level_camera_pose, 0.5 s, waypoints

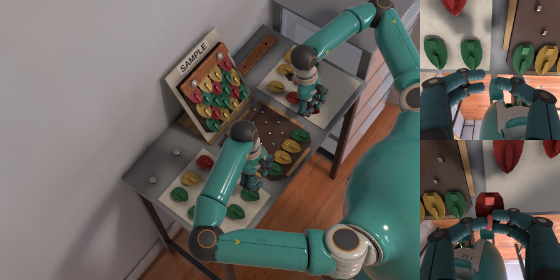R 191 1473 861, 18 97 -15, 63 0 78, 5, tips 0 -12 129, 12 10 131, -12 10 130. L 20 1475 631, 19 97 -15, 65 -1 76, 14, tips 0 16 129, 12 -15 131, -12 -15 131. Base. Camera 1546, -8 88 46, 100 9 0
R548868465518597485563500578005t500500500i500500500m500500500 L505869408519597485565499576014t500500500i500500500m500500500 B500500500

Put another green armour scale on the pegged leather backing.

R531872449518597485563500578000t500510494i500491495m500492496 L488875388518597484567500574014i500501500
